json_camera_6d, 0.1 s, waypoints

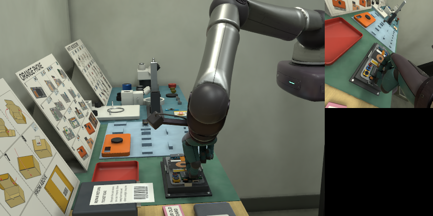R 68 159 882, 2 96 28, -7 -28 96, 0, tips 18 39 103, 19 57 105, 6 43 67, -10 40 60, -21 40 54. Base. Camera 406, -2 -97 -25
{"arm": {"position": [0.068, 0.159, 0.882], "rotation": [-0.997, 0.037, -0.064, -0.072, -0.281, 0.957], "gripper": 0.000, "thumb": [0.018, 0.039, 0.103], "index": [0.019, 0.057, 0.105], "middle": [0.006, 0.043, 0.067], "ring": [-0.010, 0.040, 0.060], "little": [-0.021, 0.040, 0.054]}, "base": [0.000, 0.000, 0.000]}

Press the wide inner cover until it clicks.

{"arm": {"position": [0.068, 0.158, 0.882], "rotation": [-0.998, 0.036, -0.058, -0.065, -0.270, 0.961], "gripper": 0.000, "thumb": [0.018, 0.036, 0.105], "index": [0.019, 0.059, 0.107], "middle": [0.006, 0.043, 0.069], "ring": [-0.010, 0.040, 0.061], "little": [-0.021, 0.040, 0.056]}, "base": [0.000, 0.001, 0.001]}
